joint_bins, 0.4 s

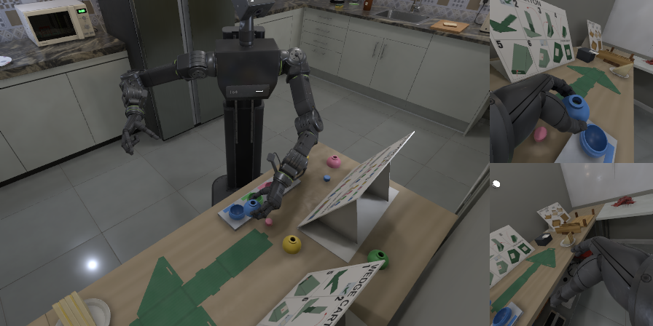R joints -31 72 39 123 56 -42 96, 506 -388 232, 59 60 -53, 71 -70 0, 81, tips 13 -11 103, 20 89 104, 5 90 105, -8 34 56, -18 33 50. L joints 55 8 -41 58 59 -43 41, 698 -36 100, 1 -80 -60, -100 -2 2, 50, tips 12 -6 105, 20 -67 105, 5 -70 106, -9 -36 47, -18 -35 43. Torso joints 710. Base. Camera 1297 -117 796, -76 7 -65, 9 100 0

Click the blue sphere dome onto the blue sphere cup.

128 128 128 128 128 128 128 255 128 128 128 128 128 128 128 128 128 128 128 128 128 128 128 122 128 124 141 114 129 143 110 128 128 128 128 128 128 128 128 128 128 128 128 128 128 128 128 128 128 128
